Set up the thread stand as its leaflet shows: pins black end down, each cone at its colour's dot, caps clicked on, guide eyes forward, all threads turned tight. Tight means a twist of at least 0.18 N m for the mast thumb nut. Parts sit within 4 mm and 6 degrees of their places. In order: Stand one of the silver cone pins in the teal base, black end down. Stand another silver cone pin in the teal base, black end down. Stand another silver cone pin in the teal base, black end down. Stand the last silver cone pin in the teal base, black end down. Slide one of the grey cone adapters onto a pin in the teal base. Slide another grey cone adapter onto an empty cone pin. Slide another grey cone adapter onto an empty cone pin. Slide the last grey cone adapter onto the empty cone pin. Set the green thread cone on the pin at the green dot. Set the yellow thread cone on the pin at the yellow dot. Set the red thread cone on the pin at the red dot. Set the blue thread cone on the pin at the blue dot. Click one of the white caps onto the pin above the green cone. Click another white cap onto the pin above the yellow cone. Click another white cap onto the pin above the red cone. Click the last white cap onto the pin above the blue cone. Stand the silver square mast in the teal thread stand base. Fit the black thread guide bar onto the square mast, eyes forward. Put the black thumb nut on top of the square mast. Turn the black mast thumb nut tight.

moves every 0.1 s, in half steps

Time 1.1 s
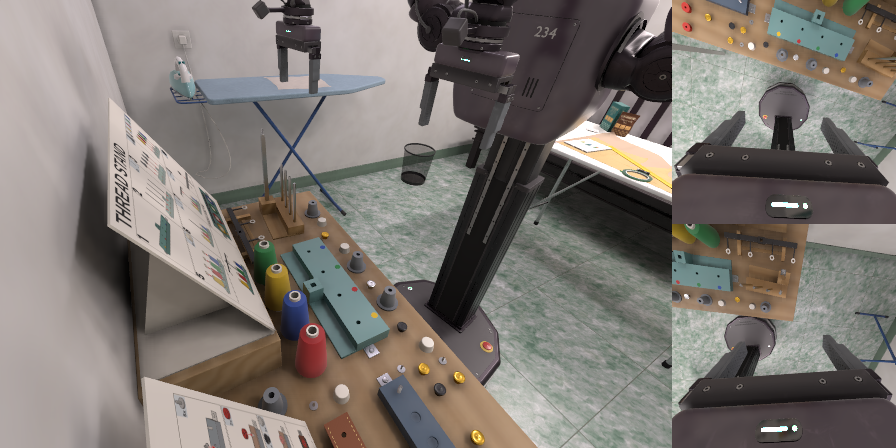C537 R480552457500600500434500575110e525466516 L552549383500600500434500575110e627447372

R504498500500500500460 L504498500500500500460
R500506500499496502460 L504498500500484500460e492508480
R492520498496490503460 L502500501500460500460e485522453
R486534497495482506500 L502500501500434500500e480536432
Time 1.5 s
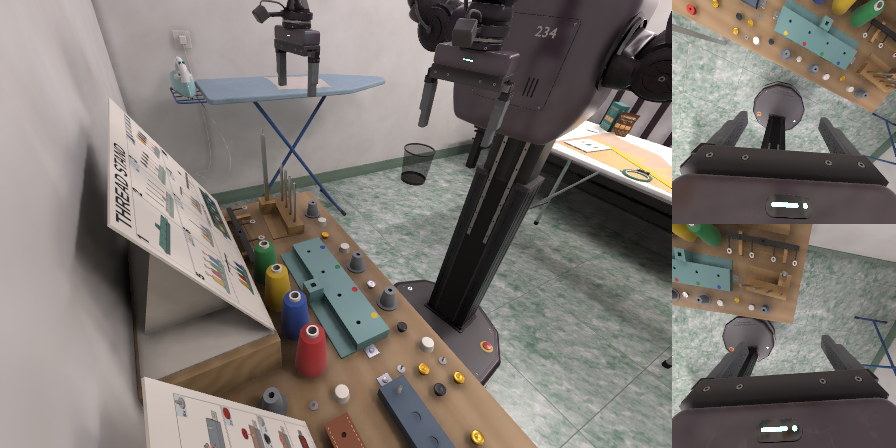C537 R478555457499600498430500572099e524467517 L552549383500600500420500560096e626449367

R481542498494476508460 L501500498500412500460
R481544498491472509460 L504500497500400500471
R483544498488468510460 L504498500500398500500
R486540497487468509460 L505498503500400500500
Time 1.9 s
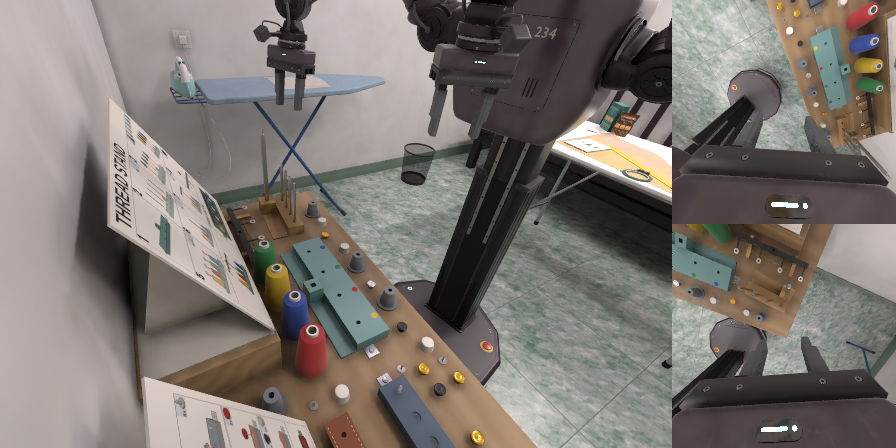C537 R473566456494599490416500554041e521473521 L552549383500600500401500490060e624455358

R488538497488468507474 L504498502499400502500
R489538495488468507500 L503500499499398502500
R490538493488470507500 L503500499500398500500
R492538494488470505500 L503500499500398500500
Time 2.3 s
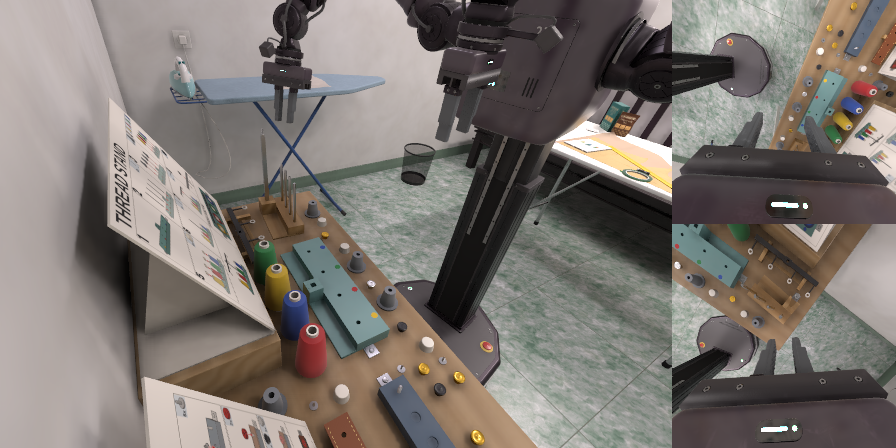C537 R470575455493598479406500533022e520480525 L552549383500600500436500423060e621459353

R494538495487468505500 L504498500500398500500e488514488
R497540492487468505500 L504498500500400500500e493506496
R498540490488468503500 L504500502500400500500
R500540491486470502500 L504500502500398500500e489512490
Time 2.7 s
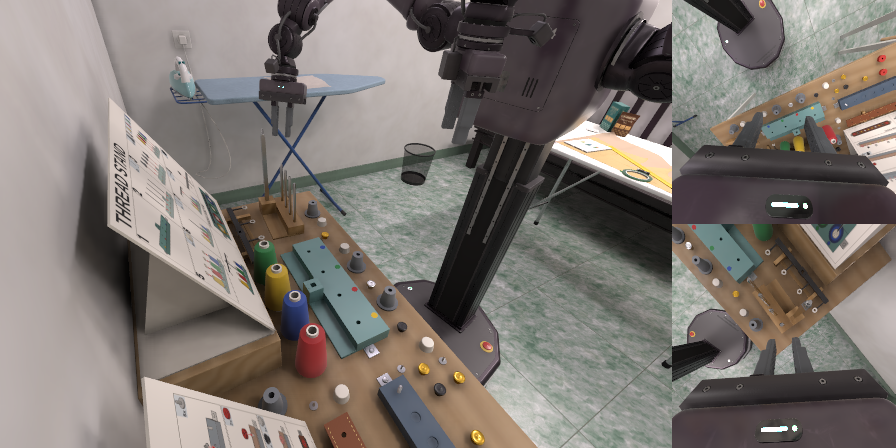C537 R469584453497595468400500509022e517486527 L552549383500600500507500400060e620462350

R501544489487470500500 L503500499500398500500
R502544487488472501500e478524489 L503500499500398500500
R503540486488476501500e478520487 L503498499500398500500e496502500
R506530487491482500500e481518489 L504498500500398500500
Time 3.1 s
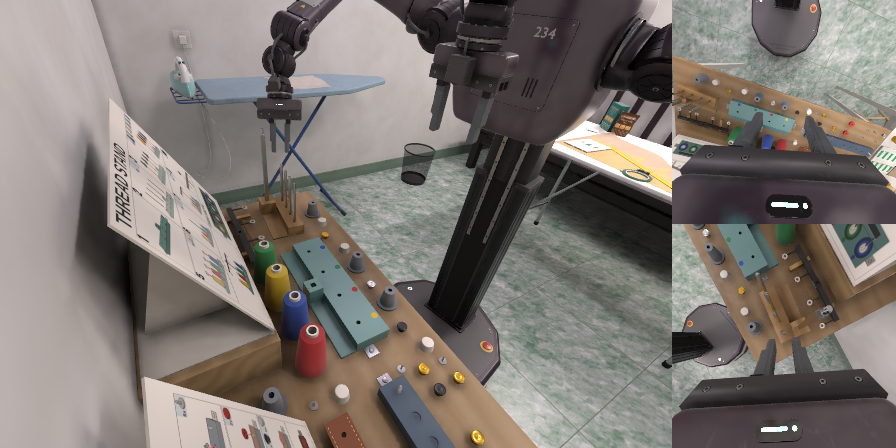C537 R469594450504592460401500489022e513491526 L552549383500600500575500434060e619464348

R505518494496488500500e485514490 L506498501500400500500e494502499
R504510495497494501500 L504500500500400500500e497498505
R504504495498496499500 L503498499500398500500
R505502498 L504498502500398500500e494504499
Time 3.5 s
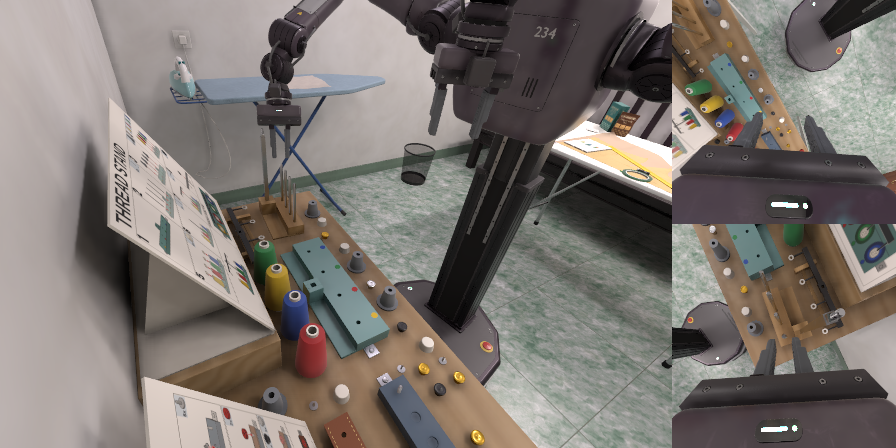C537 R469596449507591458401500484022e511493525 L552549383500600500600500505060e619464348

L503500499500398500500e495500502
R502498501499500502500 L503500499500410500500e500492509
R504498502 L504500500500426500500
L504498500500452500500
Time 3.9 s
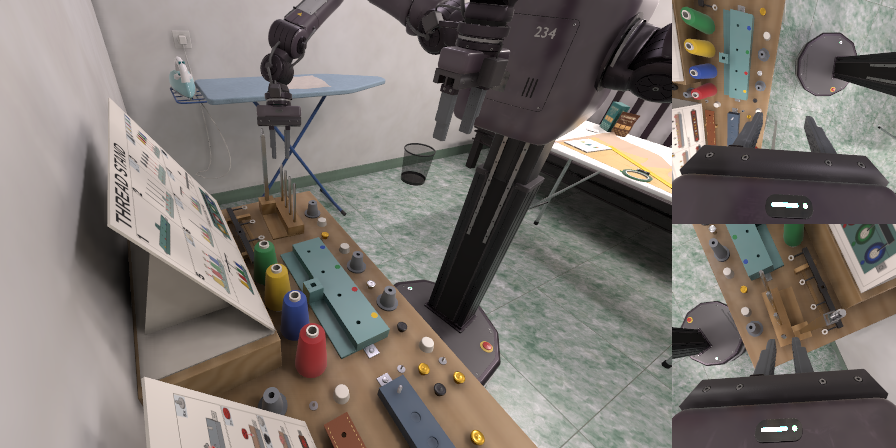C537 R469596449507591458401499483022e511494525 L552549383500600500578500562060e619464348

L504498500500480500500
hold
hold
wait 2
R506496501
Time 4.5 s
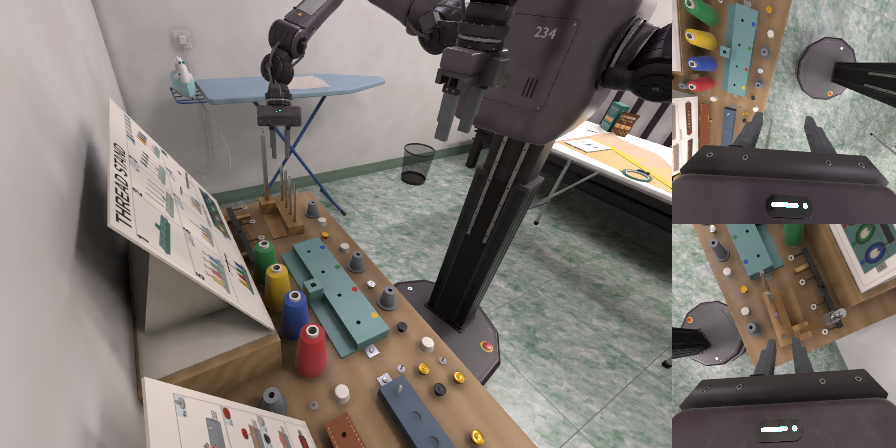C537 R469596449507591458401500483022e511494525 L552549383500600500576500565060e619464348

R506494501 L506498501
hold
hold
hold
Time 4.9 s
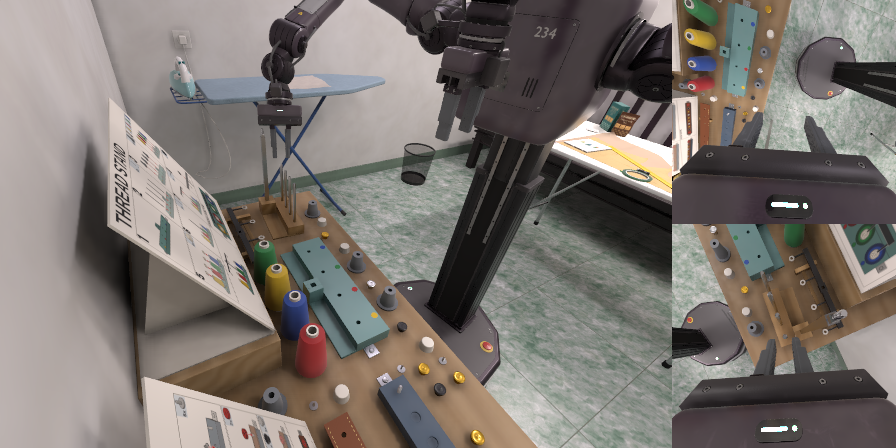C537 R469596449507591458401499483022e512493526 L553549383500600500576500565060e619464348

R504514495
R506528487
R505534485
R503532484
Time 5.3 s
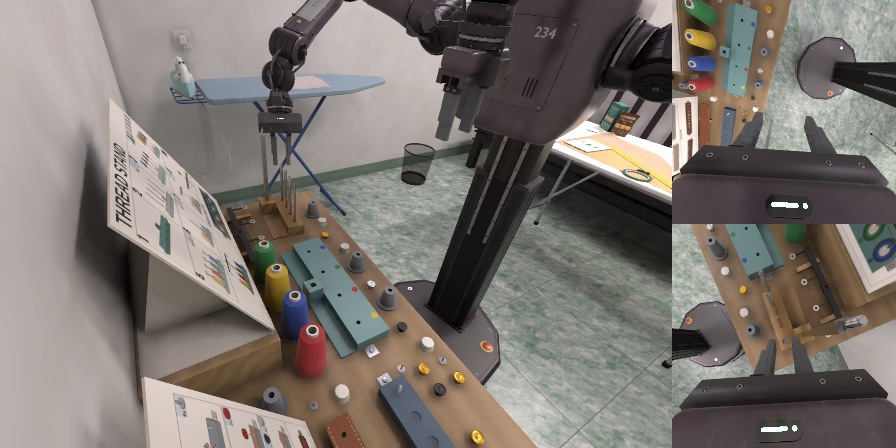C537 R470601447507591458401500483022e509496523 L553549383500600500576500565060e619464348

R504528487500500500500
R505522489
hold
R503500499
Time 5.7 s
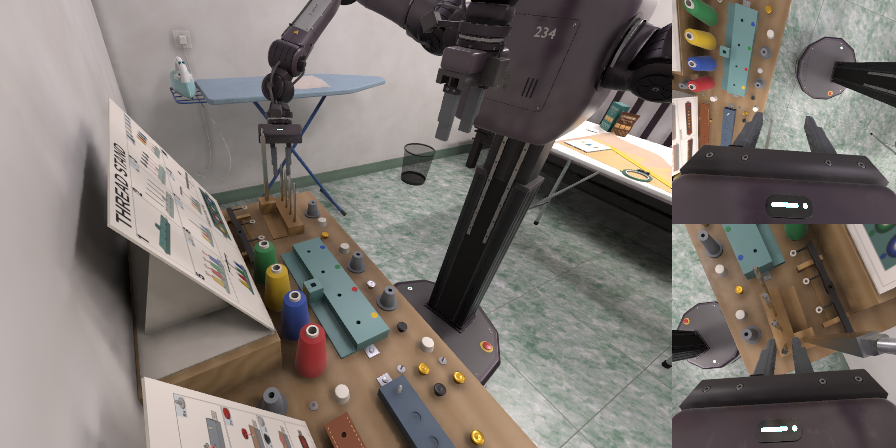C537 R470607444507591458401500483022e506497520 L553549383500600500576500565060e619464348

hold
hold
R502498501500500500478
hold
hold
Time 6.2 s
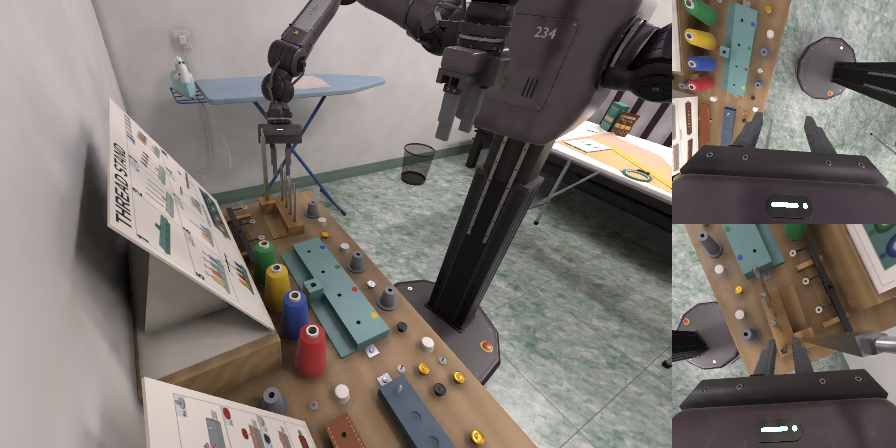C537 R470607444507591458401500483022e506497520 L553549383500600500576500565060e619464348

R504496500
hold
hold
R504496502
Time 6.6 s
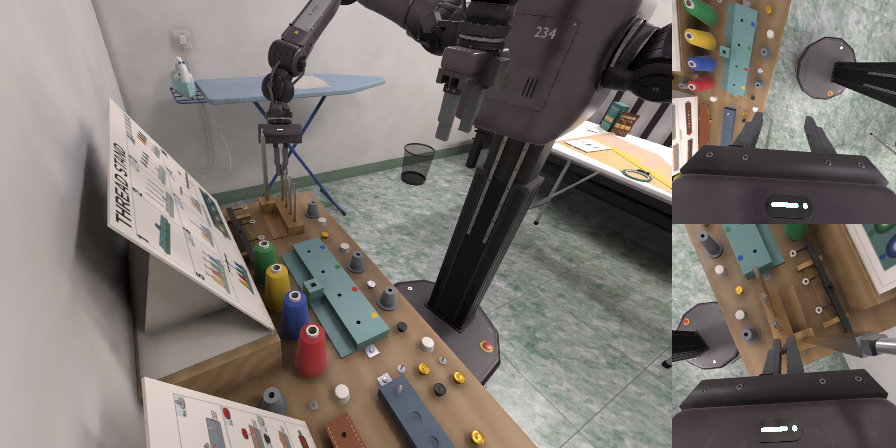C537 R470607444507591458401500483007e506497520 L553549383500600500576500565060e619464348

R504486502
R504474500
R504468500
R504464502
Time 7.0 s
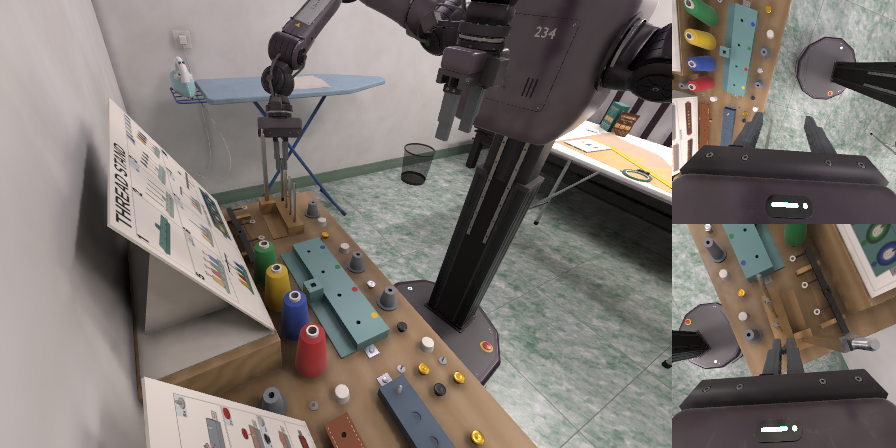C537 R470601444507591458401500483007e508496522 L553549383500600500576500565060e619464348

R506456501500502500500
R514450498500504500500
R533450492500506500500e519482516
R552456485500508500500e520488519
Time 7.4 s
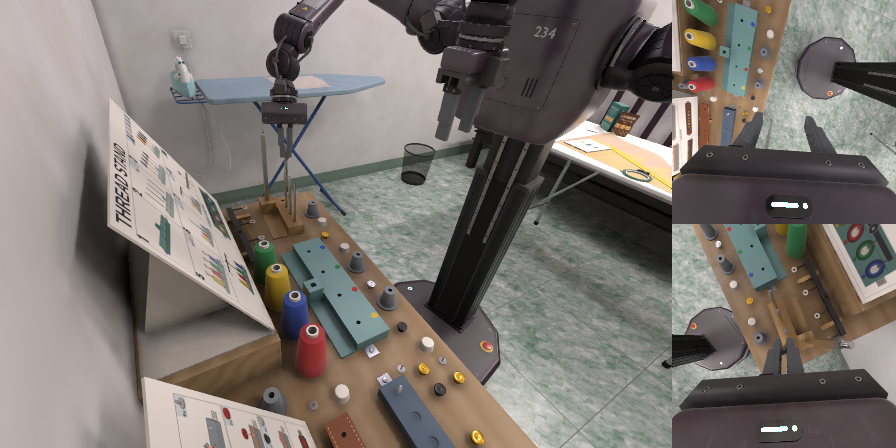C537 R474591443505591458401500487007e512493526 L553549383500600500576500565060e619464348

R569464473502512501500e517496520
R580472459500516500500e508502511
R576482444500518500500e492500489
R566488432500518500500e475486464
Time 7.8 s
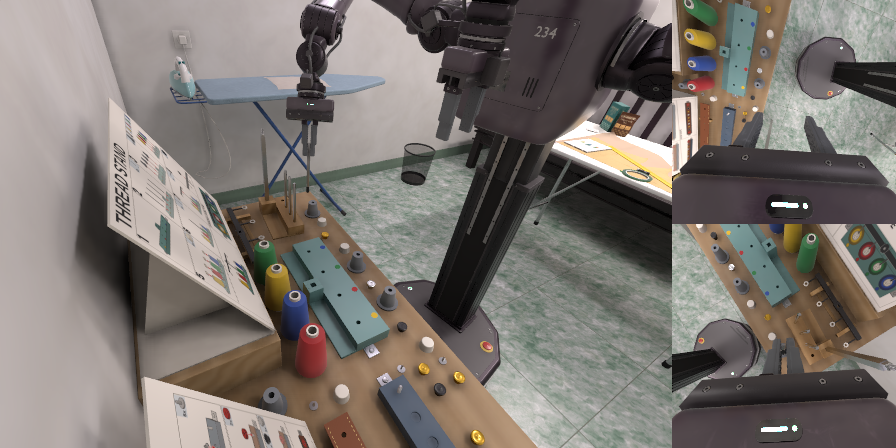C537 R490587433500591458400500500007e514493528 L553549383500600500576500565060e619464348

R552496421500520500500e463468431
R538500409500520500500e458454404
R524506405498518499500e460458385
R510508402498518499500e466470379
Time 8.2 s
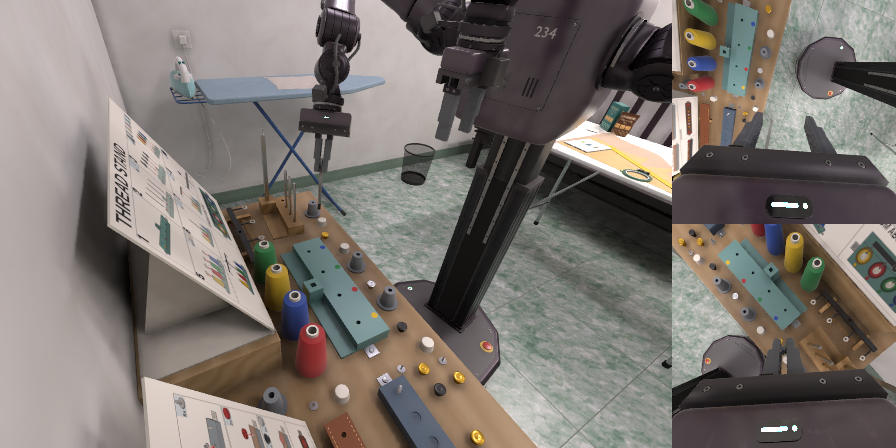C537 R497588413494591459401500514007e506484508 L553549383500600500576500565060e619464348

R495514404498518499500
R486522411498516499500
R481530429499512502500
R481534448499510502500
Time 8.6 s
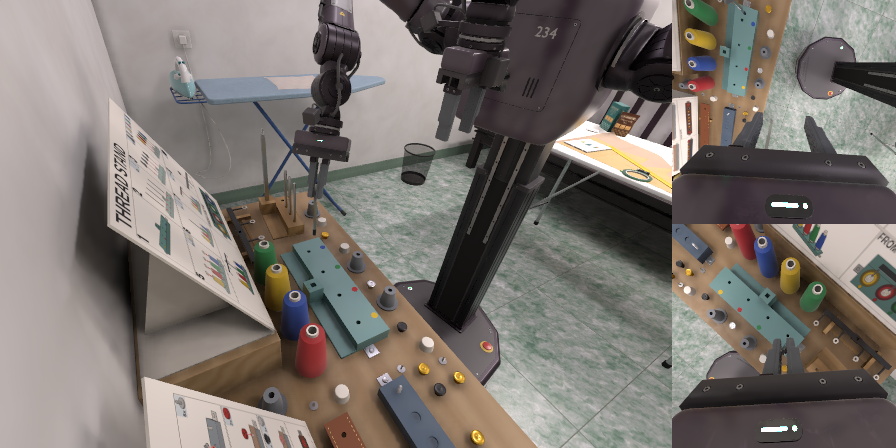C537 R494594395490591460403500525007e500483485 L553549383500600500576500565060e619464348

R487530472
R495524488499504502500
R498512499
hold
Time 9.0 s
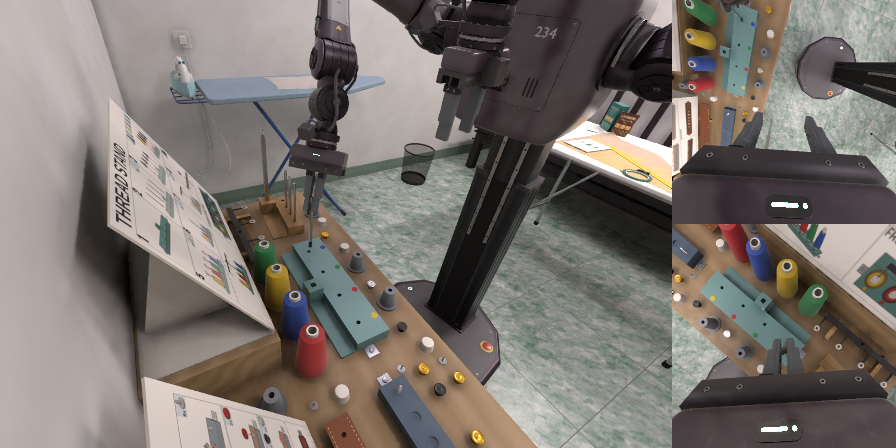C537 R492598392488591460404500527007e499487479 L553549383500600500576500565060e619464348

hold
hold
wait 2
R500498500
hold
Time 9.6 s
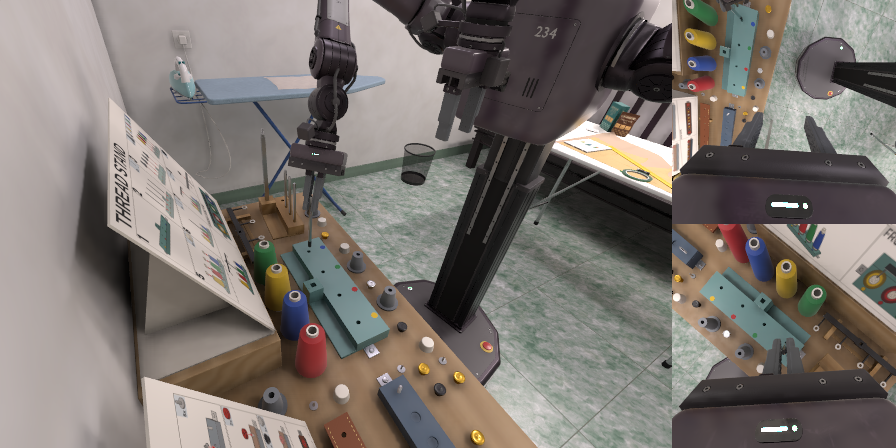C537 R492598392488591460404499528007e499486479 L553549383500600500576500565060e619464348

hold
R503500499
hold
hold
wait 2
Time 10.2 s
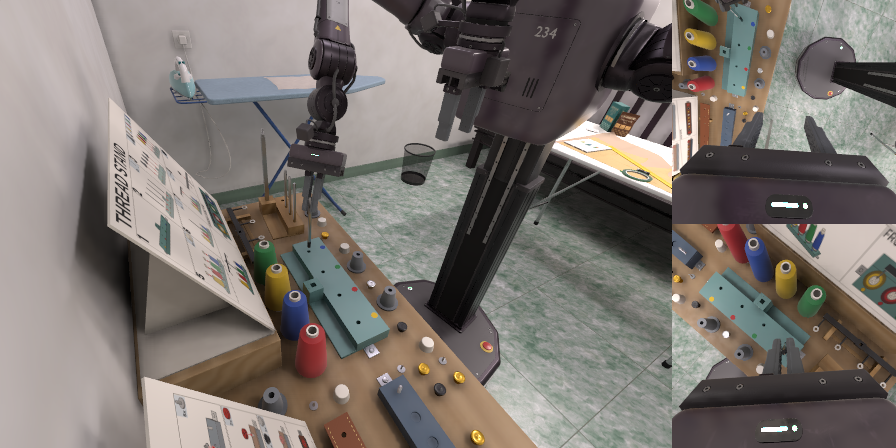C537 R492598392488591460404500527007e499487478 L553549383500600500576500565060e619464348

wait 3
R502500501
R502504501498500499500
R504508502497500501500
R504510502497500501500
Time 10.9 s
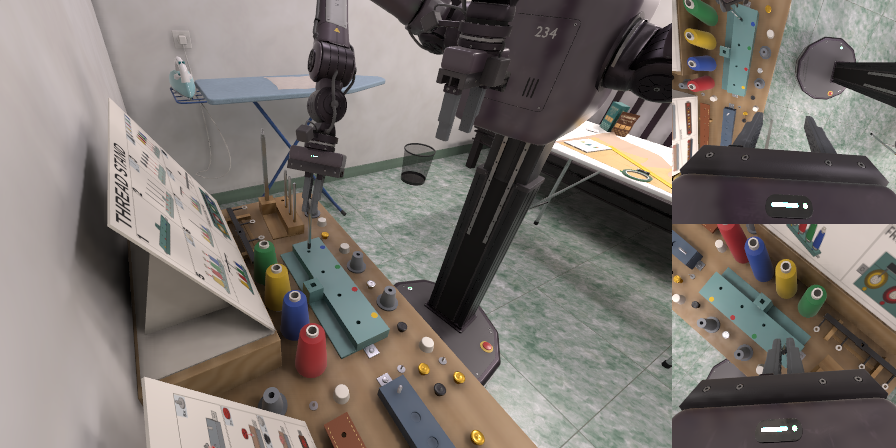C537 R492600392488590459404500527007e498488479 L553549383500600500576500565060e619464348

R502508501
R502508501
R502508501
R502508501
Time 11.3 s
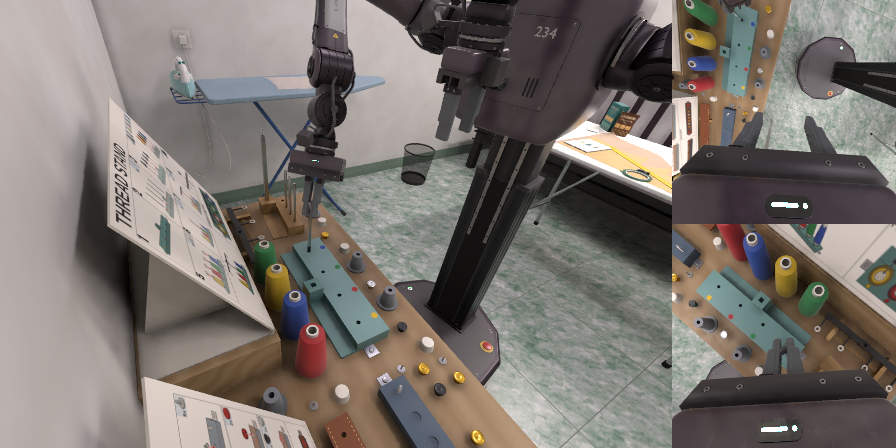C537 R492602392488590458404500527007e498489478 L553549383500600500576500565060e619464348

R504508502
R504508502
R502508501
R502508501
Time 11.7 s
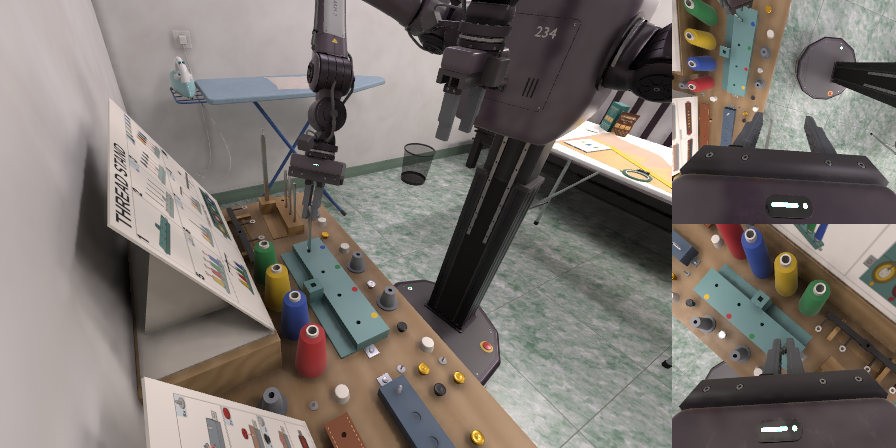C537 R492604392488590458404500527007e497490478 L553549383500600500576500565060e619464348

R503508499
R504508500
R504506502
hold
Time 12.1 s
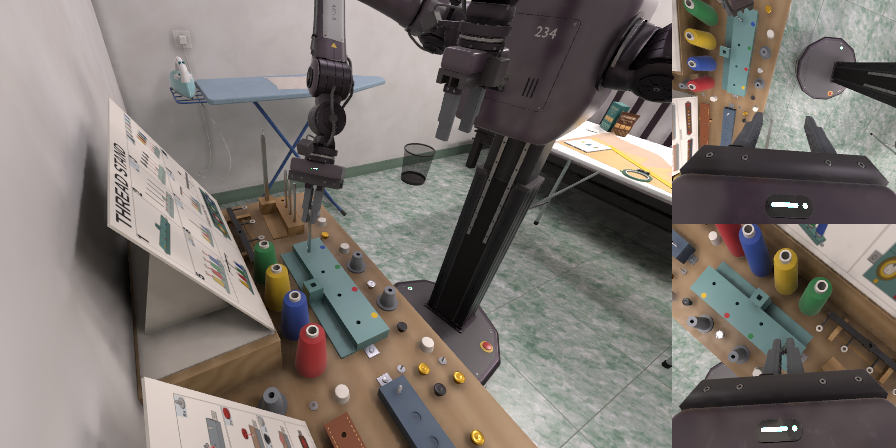C537 R492606392488590458404500527007e497491477 L553549383500600500576500565060e619464348

R502498501
hold
R504498502500500500515
hold
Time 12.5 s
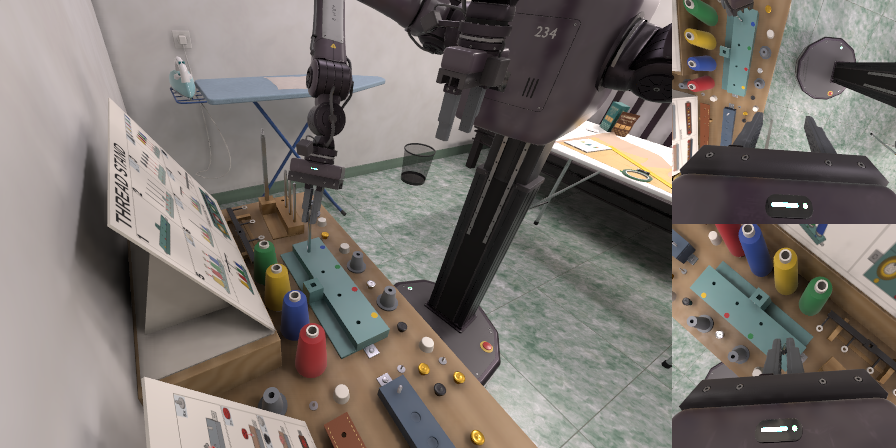C537 R492606392488590458404500527007e497492477 L553549383500600500576500565060e619464348

hold
hold
R503496499
R504482506
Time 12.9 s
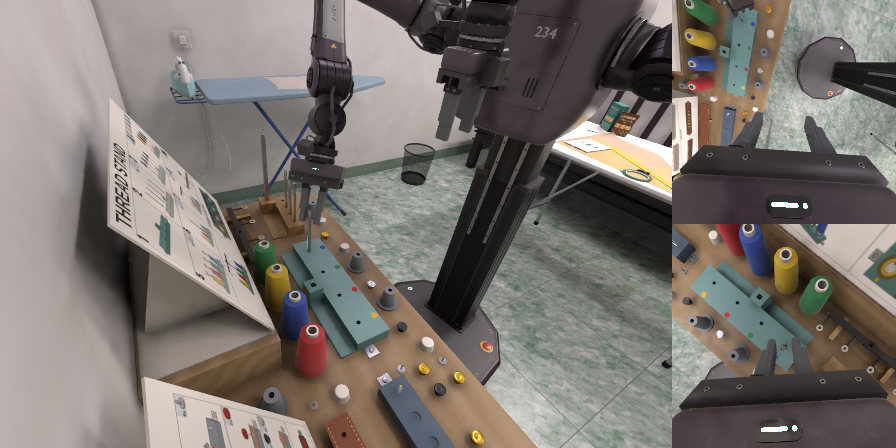C537 R492606393488590458404500527022e497491477 L553549383500600500576500565060e619464348

R506464514
R507452521
R506448525
R492448525500502500500
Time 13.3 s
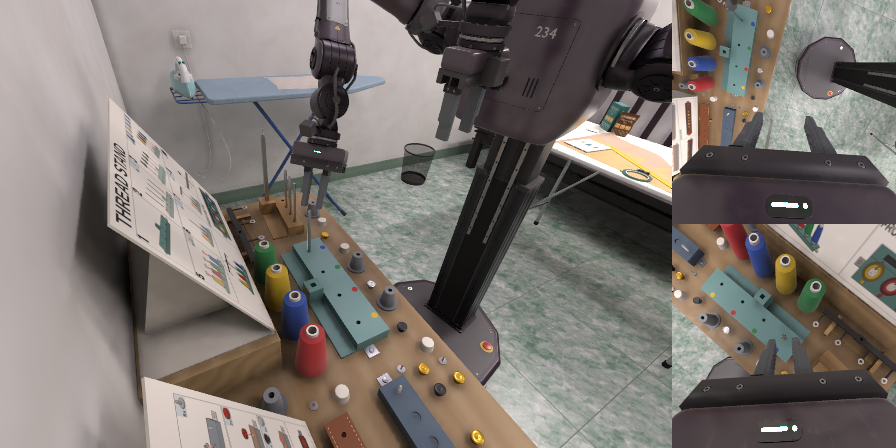C537 R493597397488590458404500527022e499486485 L553549383500600500576500565060e619464348

R474450525
R450458534502502501500
R433466547502504501500
R429478568500504500500
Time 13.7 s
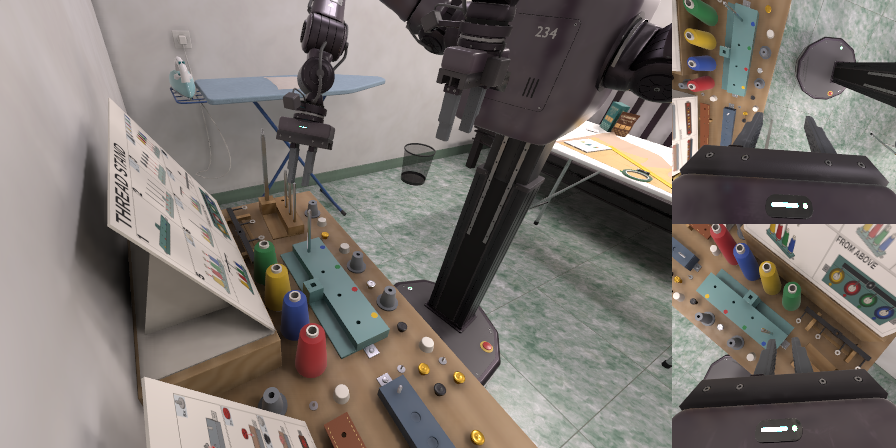C537 R482588404487590459404500530022e502484496 L553549383500600500576500565060e619464348

R437486583500504500500
R454492595502506501500
R469498601502506501500e527524582
R489506599e531534582
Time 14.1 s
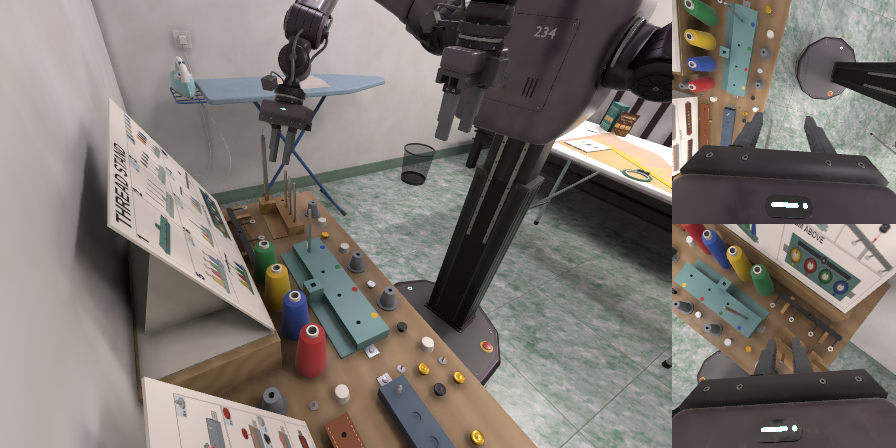C537 R471586425486590459406500533022e507489515 L553549383500600500576500565060e619464348

R507512595503504499500e535560588
R520524572e530572575
R524534547e522554546
R517532524502502501500e508534520
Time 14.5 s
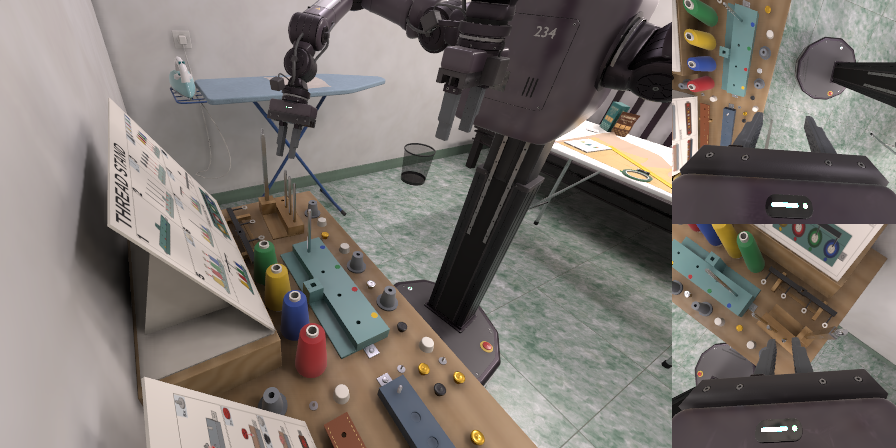C537 R474592440486590460406500534022e514502532 L553549383500600500576500565060e619464348

R510526507
R506518501
R504508500
R504500502
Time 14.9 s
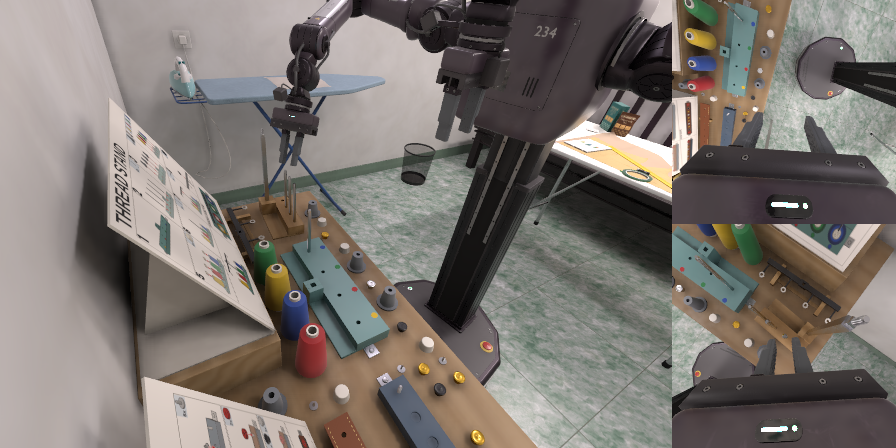C537 R474596440485591460406500535022e513506532 L553549383500600500576500565060e619464347

hold
R505498503
hold
R504498502
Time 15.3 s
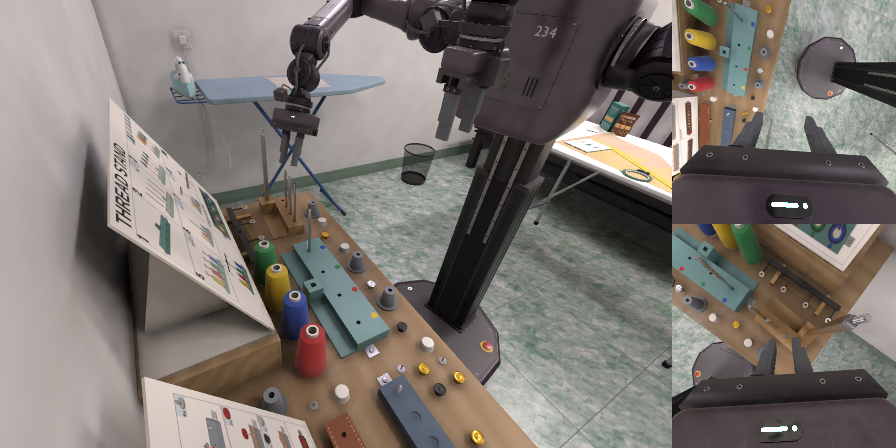C537 R475596441485591460406500535022e513506532 L553549383500600500576500565060e619464348

hold
hold
hold
hold
R507496504
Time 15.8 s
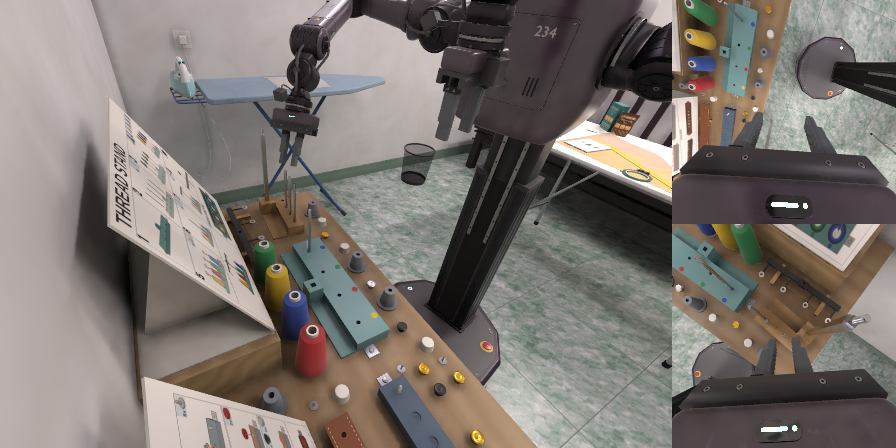C537 R474596441485591460406500535022e513506532 L553549383500600500576500565060e619464348

hold
hold
hold
R499512497
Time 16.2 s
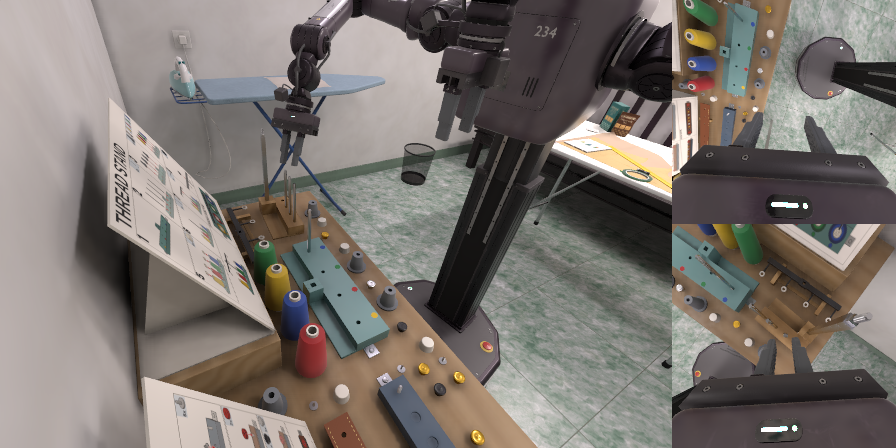C537 R475596441485591460406500535022e514506532 L553549383500600500576500565060e619464348

R497526492
R498534490
R495532487
R497526488
